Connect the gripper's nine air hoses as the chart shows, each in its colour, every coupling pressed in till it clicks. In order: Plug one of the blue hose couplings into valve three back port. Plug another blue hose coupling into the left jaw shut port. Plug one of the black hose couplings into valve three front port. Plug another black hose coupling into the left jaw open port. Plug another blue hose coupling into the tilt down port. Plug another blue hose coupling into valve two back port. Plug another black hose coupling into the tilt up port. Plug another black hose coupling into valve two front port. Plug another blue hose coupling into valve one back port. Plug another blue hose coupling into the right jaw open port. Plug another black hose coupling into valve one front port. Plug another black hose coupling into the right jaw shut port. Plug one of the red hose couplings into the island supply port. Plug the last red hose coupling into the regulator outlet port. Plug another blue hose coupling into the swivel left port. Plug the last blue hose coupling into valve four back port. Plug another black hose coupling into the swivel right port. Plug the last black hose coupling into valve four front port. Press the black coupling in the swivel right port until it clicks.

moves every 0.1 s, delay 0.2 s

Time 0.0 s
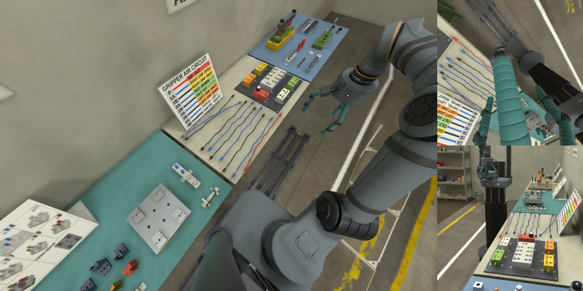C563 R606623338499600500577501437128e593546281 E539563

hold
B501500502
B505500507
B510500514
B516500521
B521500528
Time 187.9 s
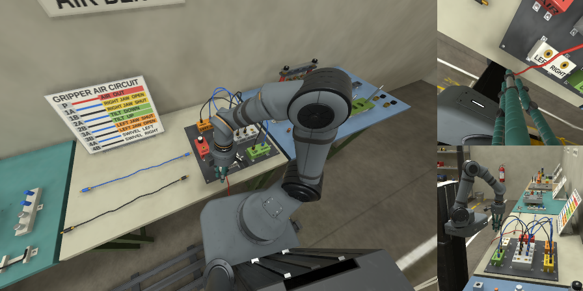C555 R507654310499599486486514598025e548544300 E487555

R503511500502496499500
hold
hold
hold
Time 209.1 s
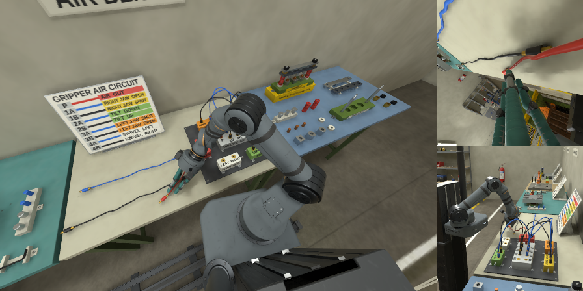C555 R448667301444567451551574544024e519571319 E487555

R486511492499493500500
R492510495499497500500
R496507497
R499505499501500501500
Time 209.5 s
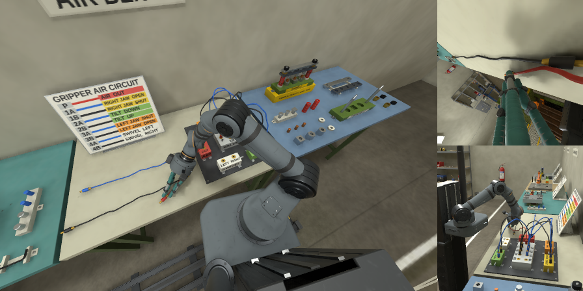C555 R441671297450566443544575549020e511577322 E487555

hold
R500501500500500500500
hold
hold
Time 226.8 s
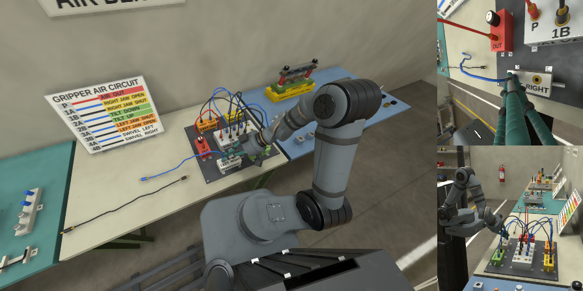C555 R510657337431572502536531588011e567552308 E487555

R500498499499500501514
hold
hold
hold
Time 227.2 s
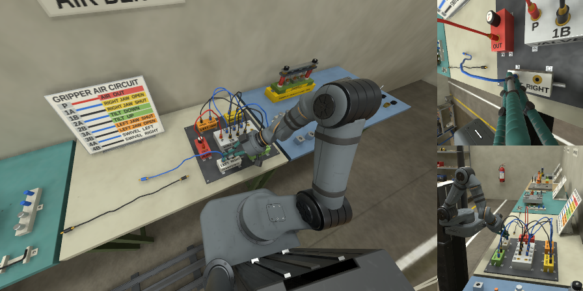C555 R510657337431572502536532588013e567552308 E487555

hold
hold
R504497500499501500500
R509491500497504500500
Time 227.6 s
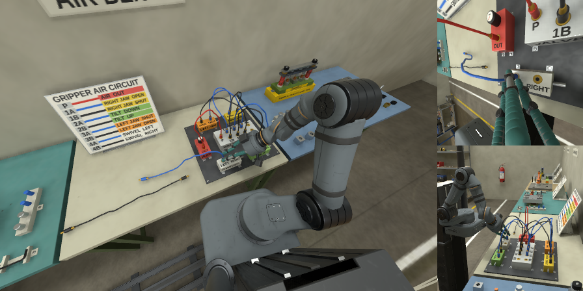C555 R510656337431572502536532588025e567552308 E487555

R514481499493507499500
R516471498488511499500
R509464496484515498500
R496460493482517498500
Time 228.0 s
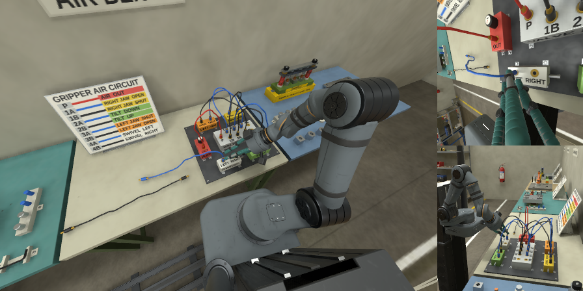C555 R514650337431573502542538582025e570549305 E487555

R485459491480517498500
R480459490479517498500
R479461490479518498500
R477463490480518499500
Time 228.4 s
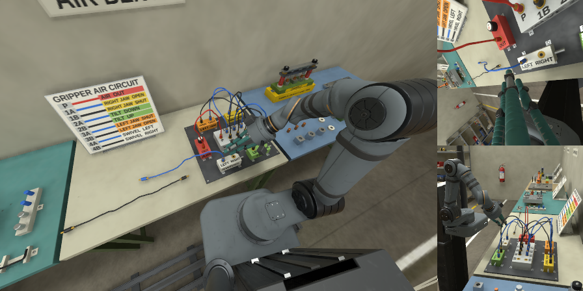C555 R512633333434575498561556556025e571542292 E487555

R473468490480518499500
R469476491480518499500
R466485493480518499500
R464492494480518499500
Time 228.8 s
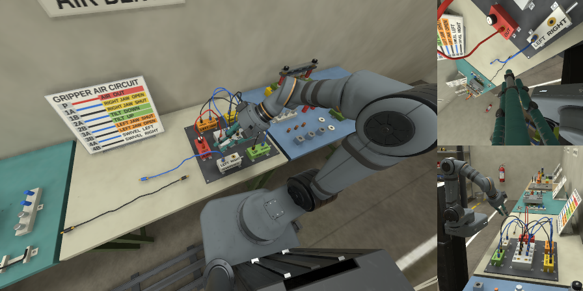C555 R502619329435576493574565518025e571540284 E487555

R462498494481518498500
R460504494481519498500
R458509495481519499500
R456513496481519499500
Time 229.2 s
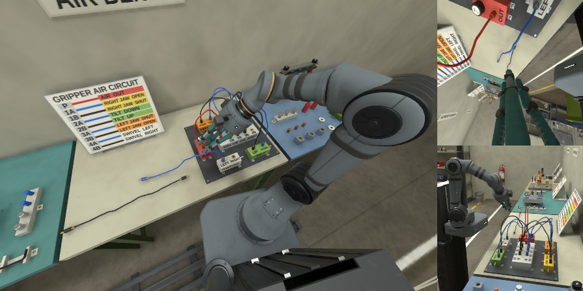C555 R486616326435575488576562479025e568540290 E487555

R455518497481519498500
R455522497482520498500e467508521
R454524498482520498500
R455525497482520498500
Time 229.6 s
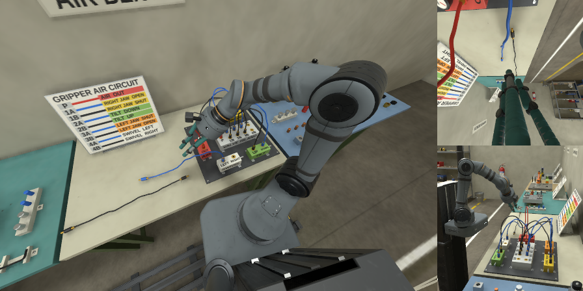C555 R467623324435574484567547443025e557541300 E487555

R454526499482519498500
R454527499483519498500
R455527499483519498500
R456527498483519498500
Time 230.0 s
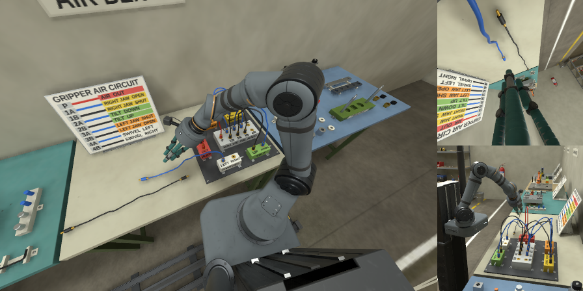C555 R447634323434573482549524416025e540546310 E487555

R461530499483520498500
R469532499483519498500
R478533498483518499500
R485536499483519499500
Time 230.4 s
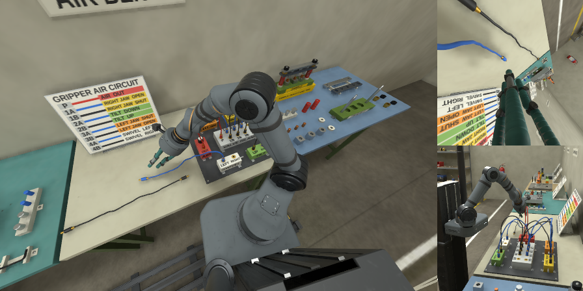C555 R429646322432571482524498403025e522554316 E487555

R489535499484518499500
R491531499485515499500
R494524499489512499500
R496517501493509499500
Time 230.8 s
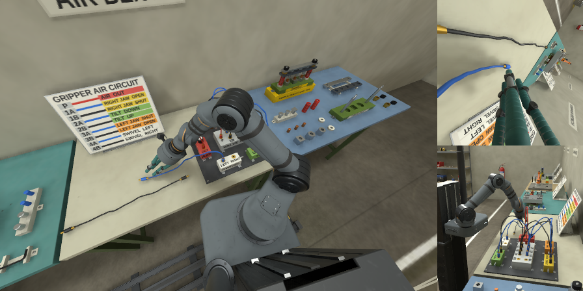C555 R422661321429568481499472404025e511566319 E487555

R498509500496505500500
R499504500
hold
hold
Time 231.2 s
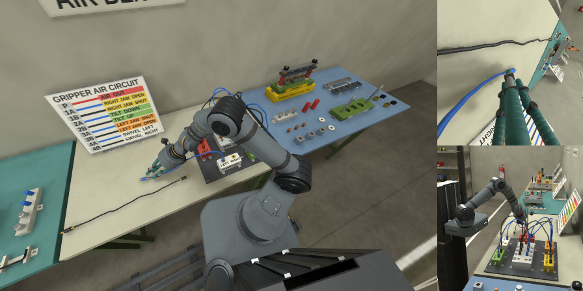C555 R420667321428567482488463408025e508572319 E487555

hold
hold
R495502499500501500495
R489505497
R484508495500502500500
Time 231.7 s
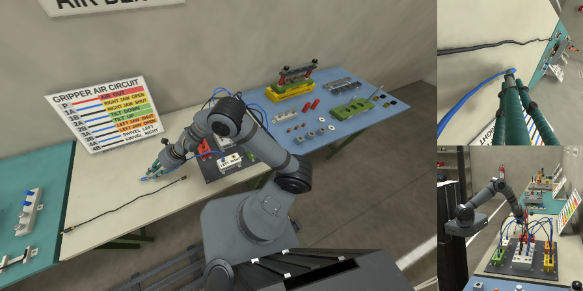C555 R420667321428567483488463408025e508572319 E487555

R483510495500502500500
R487510495
R491509498
R496508499
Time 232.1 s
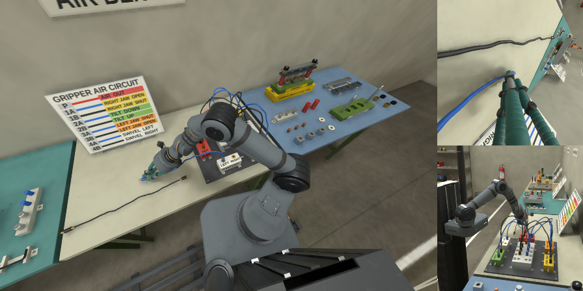C555 R414670319427567484486463408020e503576318 E487555

R498505500
R500502500
hold
hold
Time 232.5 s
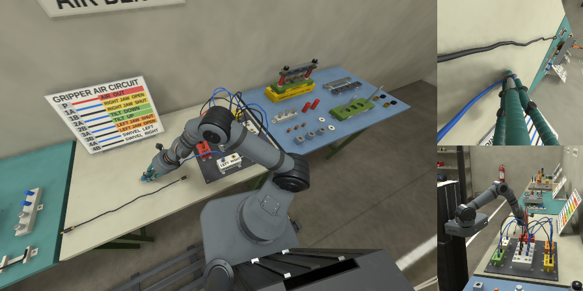C555 R411674318427567484486463408020e501579318 E487555

hold
R499502500500500500480
hold
hold
hold
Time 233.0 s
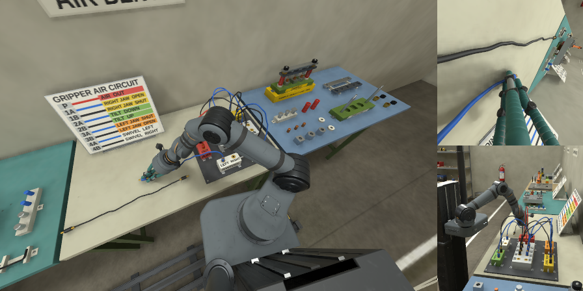C555 R411674318427566484486462408017e501579318 E487555

hold
hold
hold
hold
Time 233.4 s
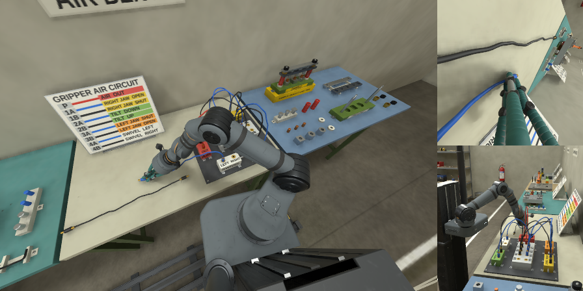C555 R411674318427566484486463408012e501580318 E487555

hold
hold
R504493502503497499500
R508484504507493499500
R512472504510489500500
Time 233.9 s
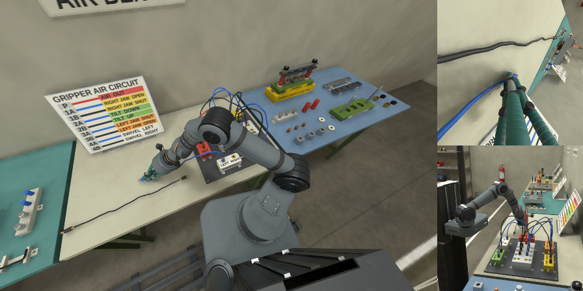C555 R411674318427566484486463408011e501580318 E487555

R516464502511487500500
R520457497509486501500
R522454491506486503500
R523452487504486504500
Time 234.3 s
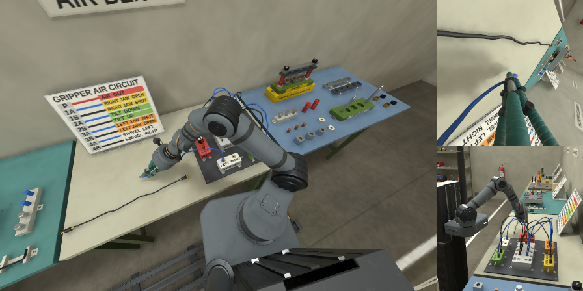C555 R415665320429569483497474404011e506569318 E487555

R524452485503486504500e532472494
R524452484503485504500e533475493
R524452484503485504500
R523452485503486503500
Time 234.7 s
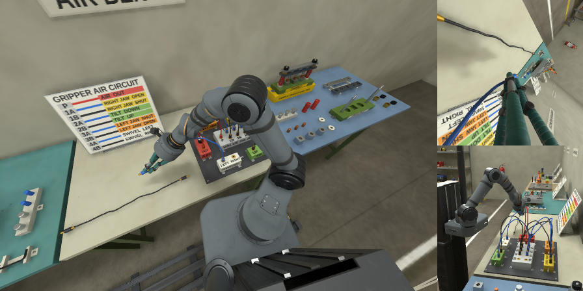C555 R426643315430567475520485403011e519555316 E487555

R523452485502486503500
R524452484502486504500
R524451484503485505500
R524451484503485504500
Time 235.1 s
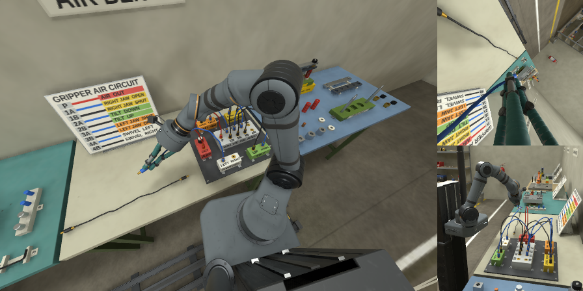C555 R437622309432565465539491409011e533546312 E487555

R524452485503486504500
R525453487503486504500
R528453488504485504500
R532455492505484503500
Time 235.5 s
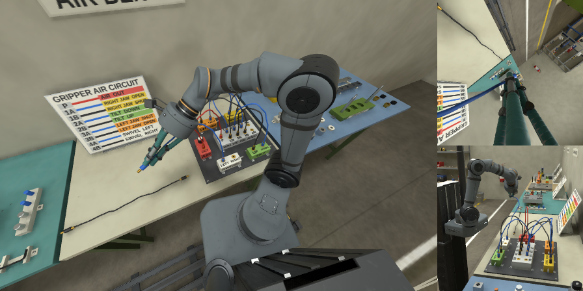C555 R448601302436562455557500418011e545542307 E487555

R536459497507484503500
R540465505509484504500
R545471511511484504500
R547481519513485503500
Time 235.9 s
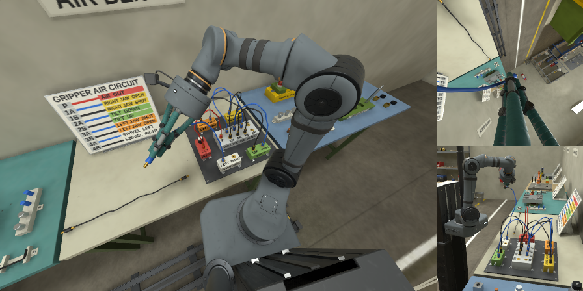C555 R459584299442563448571509431011e551540304 E487555

R547490525514487502500
R546498530515488501500
R545504534515489501500
R543510536515491501500
